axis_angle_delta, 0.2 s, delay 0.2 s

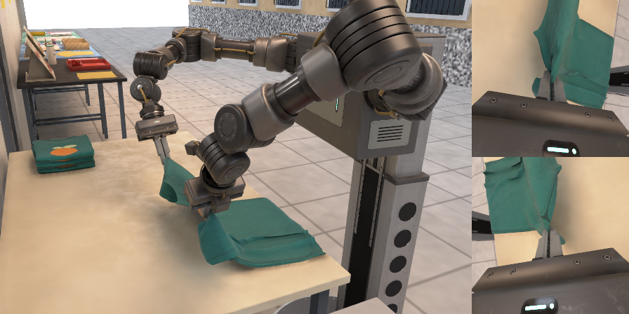R 537 -128 145, -14 56 -82, 99 12 -9, 2. L 500 193 145, 0 -58 -82, -99 -12 9, 4. Base. Camera 701 972 583, -30 -88 -36, -95 31 1

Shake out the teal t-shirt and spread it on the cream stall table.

right position: 0.0 0.0 0.1; rotation: -0.04 -0.96 0.29 0.1; gripper: 0.0
left position: 0.0 0.0 0.1; rotation: -0.07 -0.80 0.60 0.1; gripper: 0.0
base: 0.0 0.0 0.0
